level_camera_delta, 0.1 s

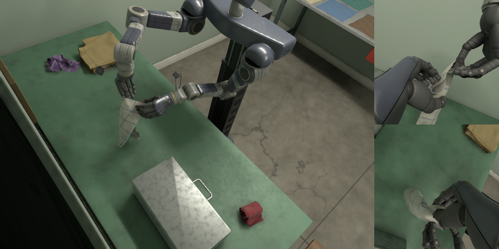R -173 893 773, 28 87 -42, -48 50 72, 0, tips 15 49 121, 20 59 126, 4 53 123, -13 50 122, -28 53 109. L -118 940 783, -92 37 12, 25 32 92, 35, tips 15 -22 124, 21 -72 126, 4 -72 126, -13 -73 122, -28 -75 109. Base. Camera 2041, 8 80 59, 100 -10 0

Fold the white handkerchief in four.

R500500500t504518490i499481492m500497498r500500500l500501500 L499499498500500500500t500500500i500500500m500500500r500500500l500501500 B500500500
